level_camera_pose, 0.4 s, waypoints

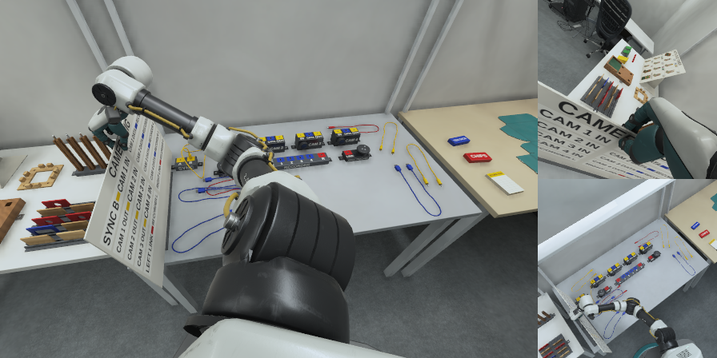R -411 433 502, -3 100 6, -100 -2 -8, 0, tips 14 38 123, 23 48 125, 6 51 124, -10 43 56, -22 42 51. Base. Head -78 48. Camera 1513, 1 75 67, 100 -1 0
R397608375497600506400498492000t500500500i500500500m500500500r500500500l500500500 B500500500 E500500

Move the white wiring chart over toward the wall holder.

R387610373502600507400503492000t508536480i494478488m499484490
